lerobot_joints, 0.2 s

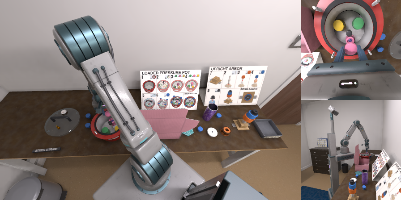R joints 3 30 -7 123 9 26 21, 486 -60 152, 1 1 -100, 61 79 1, 39. Torso joints 592. Base. Head -47 50. Camera -7 94 821, 43 -47 -77, -73 -68 1
{"j1.pos": 2.5, "j2.pos": 30.1, "j3.pos": -7.2, "j4.pos": 123.0, "j5.pos": 9.4, "j6.pos": 26.0, "j7.pos": 20.8, "grip.pos": 35, "t1.pos": 591.8, "forward.pos": 0.0, "left.pos": 0.0, "turn_left.pos": 0.0, "pan.pos": -46.9, "tilt.pos": 50.0}

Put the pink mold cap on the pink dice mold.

{"j1.pos": 3.6, "j2.pos": 33.0, "j3.pos": -6.3, "j4.pos": 122.5, "j5.pos": 10.0, "j6.pos": 23.6, "j7.pos": 19.8, "grip.pos": 26, "t1.pos": 591.7, "forward.pos": 0.0, "left.pos": 0.0, "turn_left.pos": 0.0, "pan.pos": -47.0, "tilt.pos": 50.0}
